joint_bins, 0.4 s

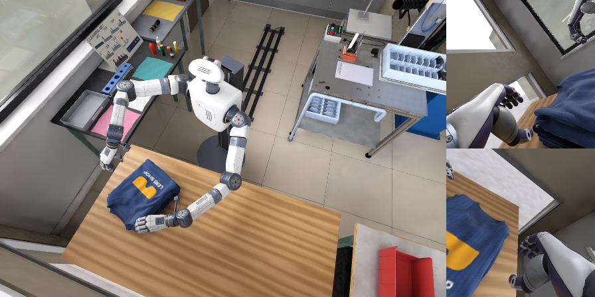R joints 102 33 -89 81 70 -75 50, 688 -159 201, 0 -1 -100, 100 -1 0, 50, tips 15 14 124, 21 79 126, 4 79 126, -13 79 121, -28 82 109. L joints 60 27 -35 56 104 -39 -54, 800 175 137, 50 -51 -70, -55 44 -71, 56, tips 15 -11 124, 21 -82 125, 4 -82 125, -13 -83 121, -27 -85 110. Torso joints 580. Base. Camera 703 627 1333, -36 -31 -88, -64 77 -1

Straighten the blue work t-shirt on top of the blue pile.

128 128 128 128 128 128 128 133 128 128 128 128 128 128 128 128 128 128 128 128 128 128 128 130 102 158 84 161 95 50 152 128 128 128 128 128 128 128 128 128 128 128 128 128 128 128 128 128 128 128
